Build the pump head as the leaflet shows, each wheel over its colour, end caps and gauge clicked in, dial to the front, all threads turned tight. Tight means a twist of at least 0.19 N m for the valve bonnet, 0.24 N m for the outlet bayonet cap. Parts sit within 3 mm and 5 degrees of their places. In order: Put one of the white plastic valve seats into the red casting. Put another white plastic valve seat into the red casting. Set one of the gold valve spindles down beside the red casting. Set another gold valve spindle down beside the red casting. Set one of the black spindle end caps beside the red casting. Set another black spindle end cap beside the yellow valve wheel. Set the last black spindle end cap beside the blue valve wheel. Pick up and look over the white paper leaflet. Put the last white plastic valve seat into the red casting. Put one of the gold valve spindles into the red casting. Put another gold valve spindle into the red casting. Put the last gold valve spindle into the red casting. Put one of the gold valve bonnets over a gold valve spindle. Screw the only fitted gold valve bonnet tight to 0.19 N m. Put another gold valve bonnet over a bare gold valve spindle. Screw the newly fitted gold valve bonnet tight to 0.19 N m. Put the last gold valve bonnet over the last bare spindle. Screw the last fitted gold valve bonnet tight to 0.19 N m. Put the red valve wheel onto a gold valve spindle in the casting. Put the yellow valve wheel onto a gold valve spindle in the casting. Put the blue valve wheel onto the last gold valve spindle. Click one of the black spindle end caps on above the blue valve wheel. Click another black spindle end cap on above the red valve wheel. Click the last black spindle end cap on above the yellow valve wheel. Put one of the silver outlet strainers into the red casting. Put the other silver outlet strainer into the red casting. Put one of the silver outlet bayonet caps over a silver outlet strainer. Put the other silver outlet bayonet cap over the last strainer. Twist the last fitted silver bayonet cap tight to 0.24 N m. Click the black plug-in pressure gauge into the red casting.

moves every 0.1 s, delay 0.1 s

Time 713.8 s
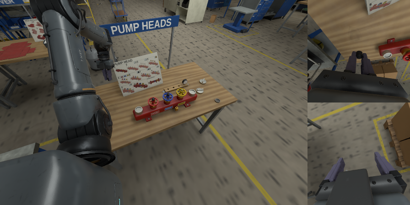C552 R562688193546588512525500403094e462644135 L423626405497595470599500488019e435521352 E575552

L500500500
B500500499
B500501494
B498503484
B497505473
B496508462
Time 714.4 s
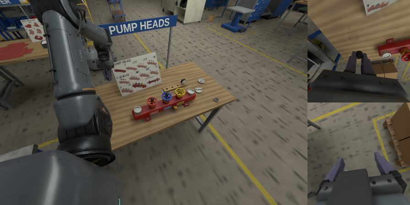C552 R561687191546588511524500403094e459644135 L426626407496595470599500486019e439521354 E575552

B495510451
B494512443
B493513436
B492514430
B492515426
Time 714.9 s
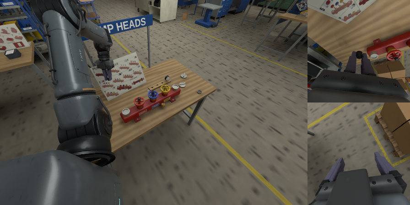C551 R557692188546588511522500402094e452648134 L427630405495595470599500484019e440525353 E575552

B492516424
B492516423
B492516424
B493515427
B493514431
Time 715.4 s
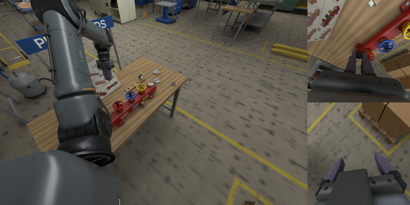C551 R557689188546588510521500402094e451646136 L430628407495595470598500482019e442523355 E575552

B494512438
B494511445
B495509454
B496507464
B497505475
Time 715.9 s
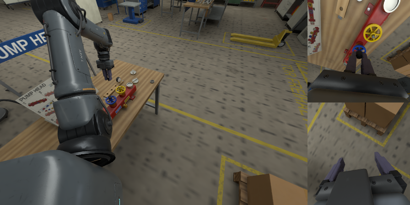C553 R558692186546588511524500403094e456649130 L424630402496595470599500485019e436526349 E575552

B498503487
hold
hold
hold
hold
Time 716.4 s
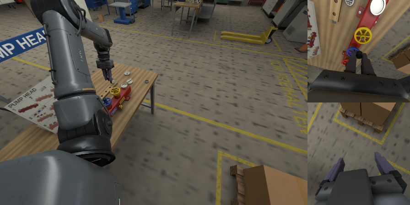C552 R556692193546588513526500403094e457649134 L416630404497595470599500488019e428526351 E575552

hold
L502507499
L504516497
L506527496500501500500
L506533496
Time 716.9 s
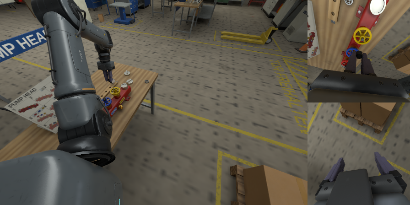C552 R556692193546588512526500403094e457649134 L417635404497595470599500488019e427529353 E575552

L504532497500501500500
L502525498
L501514499
hold
hold
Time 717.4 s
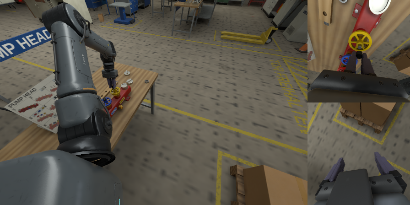C552 R556692193546588512526500403094e457649134 L419648402496595470599500487019e426535356 E575552

hold
hold
hold
L499500501
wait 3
L500503504
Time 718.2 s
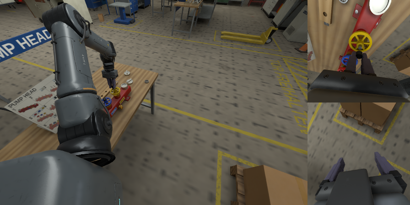C552 R556692193546588512526500403094e457649134 L419648403496595470599500487019e426535356 E575552

L500506508
L500509506
L500509502
L500508500
L500507500
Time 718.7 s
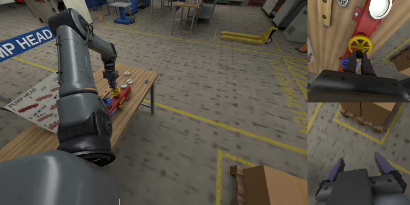C552 R556692193546588513526500403094e457649134 L419651405496595470599500487019e427538358 E575552

hold
L500508498
hold
L500507498
L500506498
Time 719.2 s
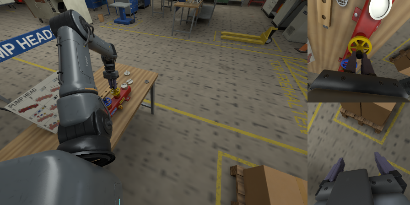C552 R556692193546588513526500403094e457649134 L419652405497595470599499487019e427539358 E575552

L500501499
L499495499
L499490500
L500488502
L500493501
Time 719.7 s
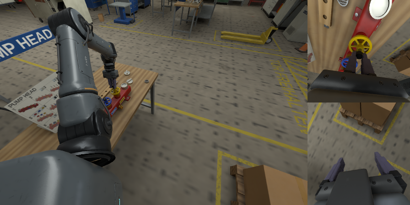C552 R556692193546588512526500403094e457649134 L419649405496595470599500487019e427536358 E575552

hold
hold
hold
L500500500503501500500
L500500499507501499500
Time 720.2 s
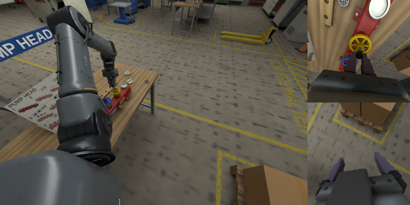C552 R556692193546588512526500403094e457649134 L419648405496596471599500486019e427535357 E575552

L500501497510500498500
L500502496513499498500
L500503497516500498500
L500505498517500498500
L501506500515500498500
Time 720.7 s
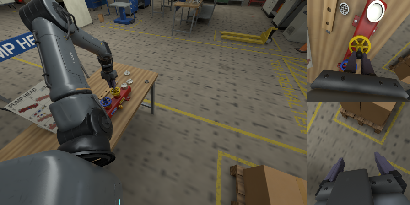C552 R556692193546588513526500403094e457649134 L419649404499600494599500486019e415528347 E575552

L501506502512500498500
L501506502508500499500
L500507501504500499500
L500508501502500500500
L500508500
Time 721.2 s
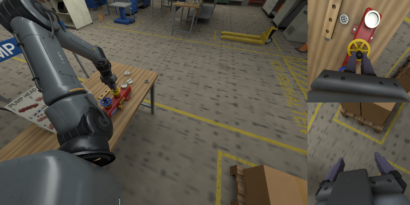C552 R556692193546588512526500403094e457649134 L419653405502599511599500486019e410528344 E575552

L500506500
hold
hold
L500501499
L500495500
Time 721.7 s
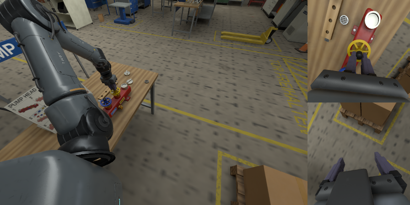C552 R556692193546588513526500403094e457649134 L419653405501599511599500486019e410528344 E575552

L500490501
L500488501
L500493500
hold
hold
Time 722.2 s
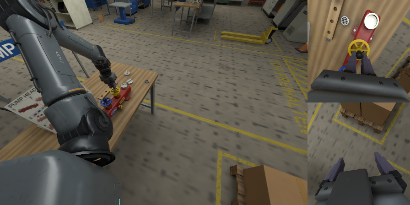C552 R556692193546588513526500403094e457649134 L419649405501599511599500486019e411526342 E575552

hold
L500504500
L500508499
L500510499
L500509500
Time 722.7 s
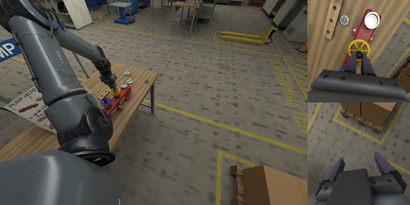C552 R556692193546588512526500403094e457649134 L419652405501599511599500486019e411527344 E575552

L500508500
L500506500
hold
L500506499
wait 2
L500500500
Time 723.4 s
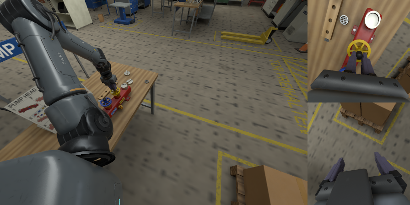C552 R556692193546588513526500403094e457649134 L419653405502599511599500486019e410528344 E575552

L500495500
L500490500
L500488500
L500493500
hold
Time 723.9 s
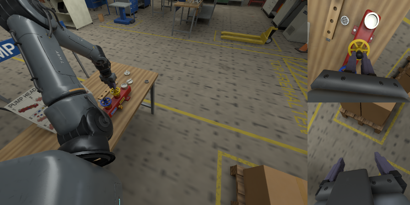C552 R556692193546588513526500403094e457649134 L419649405501599511599500486019e411526342 E575552

hold
L500500500497500500500
L500500499494500500500
L500500498491500501500
L500500497489500502500
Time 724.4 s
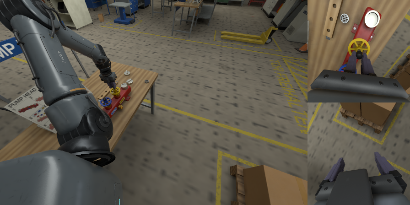C552 R556692193546588512526500403094e457649134 L419649404501600503599500486019e413527345 E575552

L499500497488500502500
L500500498488500502500
L500500498491501501500
L500500498494500501500
hold
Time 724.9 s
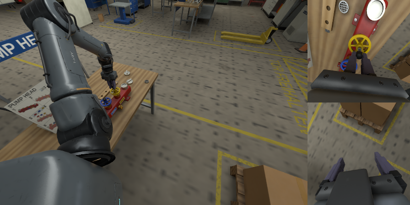C552 R556692193546588512526500403094e457649134 L419649403498599485599500486019e420530351 E575552

L500501500499500500500
hold
hold
L500503504
L500506507
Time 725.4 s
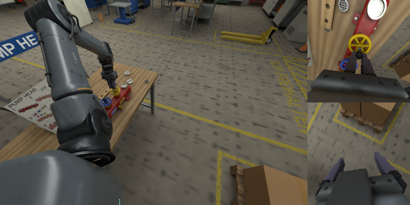C552 R556692193546588512526500403094e457649134 L419650404498599484599500486019e420531352 E575552

L501507505
L501507502
L500507500
L499507500
L500505500
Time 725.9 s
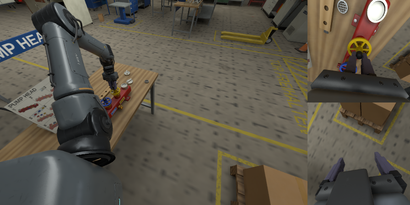C552 R556692193546588512526500403094e457649134 L419654405498599484599500486019e421535354 E575552

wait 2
L500504499
L500506499
L500508499
L500510499
L500511499
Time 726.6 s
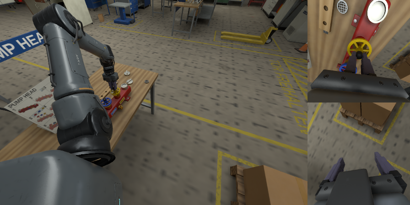C552 R556692193546588513526500403094e457649134 L419654405498599483599500486019e421535354 E575552

L500512499
L500513499
hold
hold
hold
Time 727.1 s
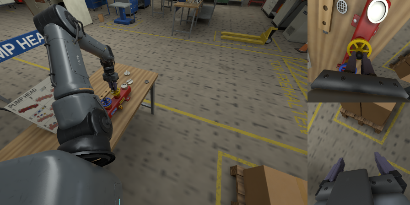C552 R556692193546588513526500403094e457649134 L419655405498599483599499486019e421535354 E575552

L499509499
L499506499
L499503499
L499501499
L500498499
L500496499
hold
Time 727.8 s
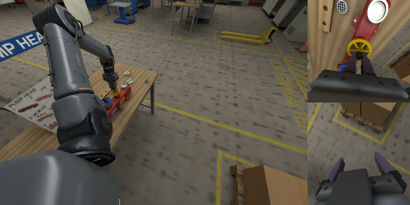C552 R556692193546588512526500403094e457649134 L419654405498599484599500486019e420534354 E575552

hold
L499498500500500500539
hold
hold
hold
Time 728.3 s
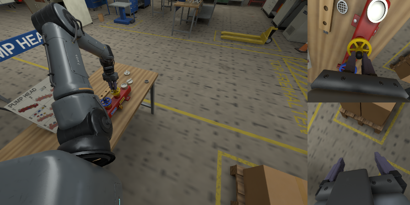C552 R556692193546588513526500403094e457649134 L419653405498599484599500486036e420534354 E575552

hold
hold
L500498500
L500489501500503500500
L498481504500507500500
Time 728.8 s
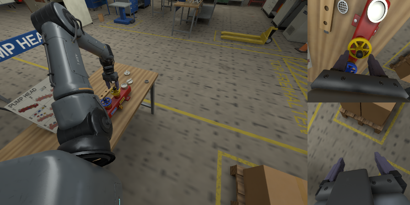C552 R556692193546588512526500403094e457649134 L419651405498599484599500484058e421533353 E575552

L489482515500517500500
L481490527500529500500
L477502534500535500500
L477514535500536500500
L478523533500536500500
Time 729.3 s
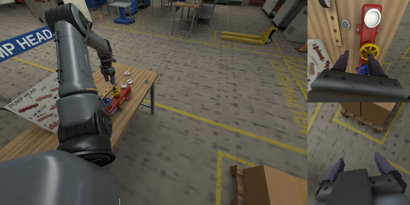C552 R556692193546588513526500403094e457649134 L409649419490599487578500437058e430538359 E575552

L479528530501536500500
L481533527501536500500
L484537524501537499500
L488541520501537499500
L491543516501536500500
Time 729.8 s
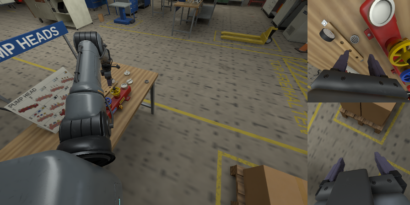C552 R556692193546588513526500403094e457649134 L400667433485599496519499402058e432559366 E575552

L494544512501536500500
L496542509501534499500
L498535505501527499500
L499526502501520500500
L500513501500511500500
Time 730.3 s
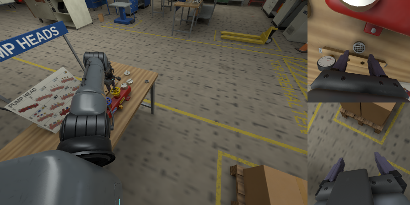C552 R556692193546588512526500403094e457649134 L398687437486599505464500407058e429577367 E575552

L501504501500503500500
hold
hold
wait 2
L501508500
L501515499
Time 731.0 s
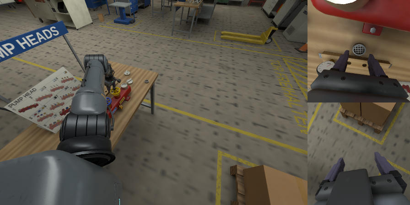C552 R556692193546588512526500403094e457649134 L398688438486599505461500408058e429579367 E575552

L501517498
L501514500
L501508501
hold
hold
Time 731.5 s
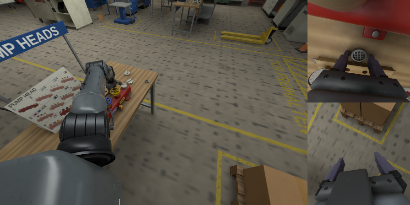C552 R556692193546588512526500403094e457649134 L398695437487599505461500408058e427586366 E575552

L499500500
hold
L500500500500500500474
hold
hold
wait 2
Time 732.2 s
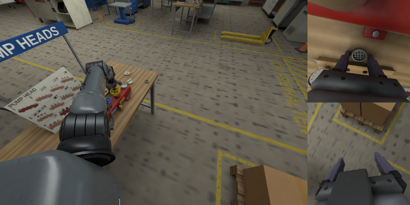C552 R556692193546588512526500403094e457649134 L398695437486599505461500408042e427586366 E575552

hold
L500498500
L500490500
L500479500500499500500
L499469497500493500500
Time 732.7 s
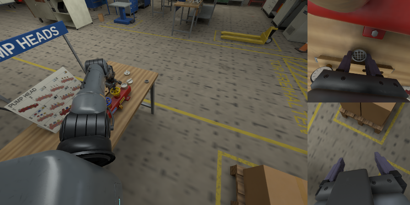C552 R556692193546588512526500403094e457649134 L398691437486599506462500408042e428580367 E575552

L499463491500487500500
L498460482500484500500
L497460475499483500500e508450496
L496463469499482500500
L495467464499481500500
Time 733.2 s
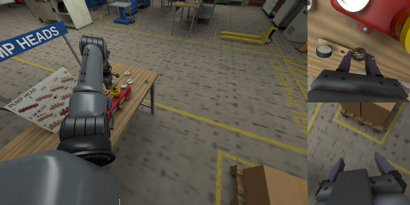C552 R556692193546588513526500403094e457649134 L397670427485599502490500400042e434554366 E575552

L495471460499482500500
L495474459500482499500
L495476457500482500500
L495479456499482500500
L495481455499482500500
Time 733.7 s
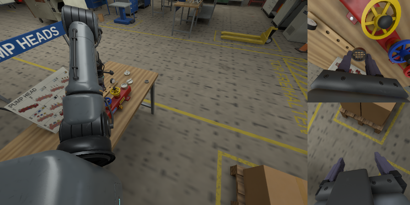C552 R556692193546588512526500403094e457649134 L394655404485599497525501403042e436532357 E575552

L495483454499482500500
L495485454499483500500
L495487453499483500500
L495489453499482500500
L494491453500482500500
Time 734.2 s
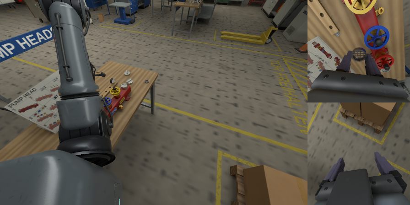C552 R556692193546588512526500403094e457649134 L391647378487599492556500417042e435518347 E575552

L494493452500482500500
L495495451499482500500
L495498452499482499500e504494494
L495500452500483500500e514503506
L495504452500483500500e516511515
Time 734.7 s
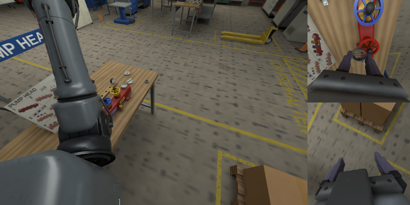C552 R556692193546588512526500403094e457649134 L388645352491599488581500441042e436513343 E575552

L495508453499482500500e510518520
L495514454499482500500e495519517
L495519457500482500500e480518512
L496528464500483500500
L497533472500484500500
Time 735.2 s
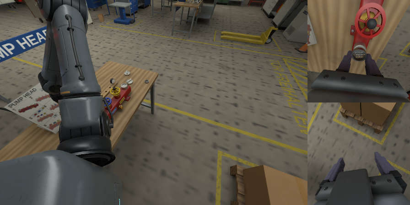C552 R556692193546588512526500403094e457649134 L385655328496599485596500471042e431524351 E575552

L499531484500487500500
L500524493500490500500
L500513498
L500504500
L500500501500500501500
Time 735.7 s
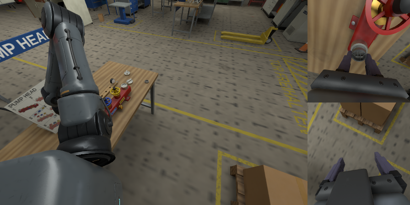C552 R556692193546588512526500403094e457649134 L385665323498599485599499486042e424534355 E575552

hold
hold
L499502500500500503500
L498504500501500507500
L499504500501500508500
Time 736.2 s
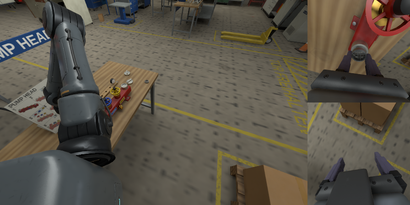C552 R556692193546588512526500403094e457649134 L385666323493599485599505486042e425534356 E575552

L499503500501500507500
L499504500501500505500
L500504500
L502503500
L504502500500500499500
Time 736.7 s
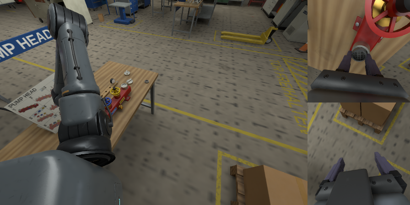C552 R556692193546588512526500403094e457649134 L385668323486598487598513486042e426535356 E575552

L502502500499500493500
L500503500498500488500
L499502500499500491500
hold
L500500500500501499500
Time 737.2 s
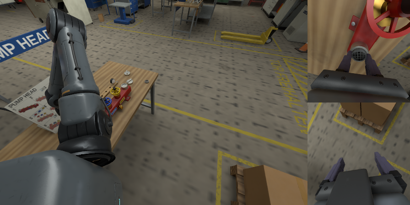C552 R556692193546588513526500403094e457649134 L385669323498599485599500487042e423538357 E575552

hold
hold
L500500500500499500514
hold
hold
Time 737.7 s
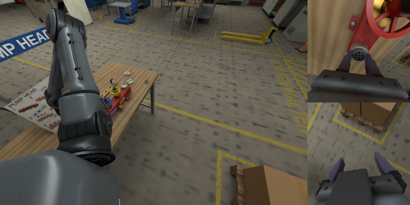C552 R556692193546588512526500403094e457649134 L385669323498599485599500486049e423539357 E575552

hold
L500498500
L501489501
L502478503
L508469512
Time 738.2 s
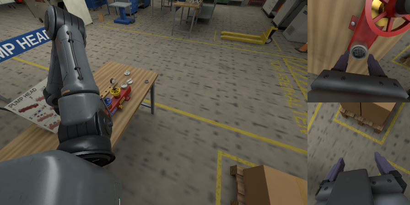C552 R556692193546588512526500403094e457649134 L386664324498599485599500486056e425534355 E575552

L516465522
L523468531
L526474536
L528478538e538482490
L528481539e536487492
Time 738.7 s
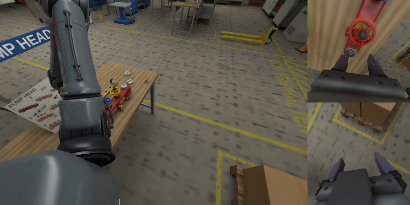C552 R556692193546588512526500403094e457649134 L398648340498599485599500486056e443516347 E575552

L530484541
L530486541
L529488541
L530489541
L530490542e512498497
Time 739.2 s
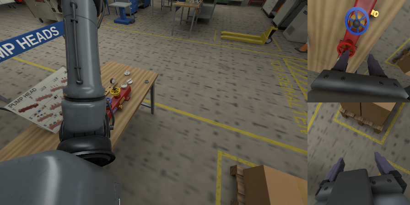C552 R556692193546588512526500403094e457649134 L414641363498599485599500486056e454511341 E575552

L530491542e516503502
L530492542e513505504
L530493542e501502503
L531494542e496503504
L531495542
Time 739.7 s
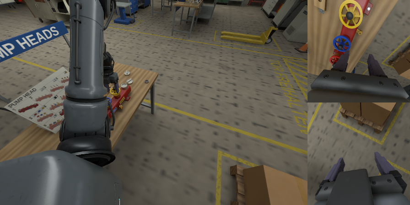C552 R556692193546588512526500403094e457649134 L431636386498599485599500486056e457513343 E575552

L530496542
L530497542
L530498542
L531499542
L531501542
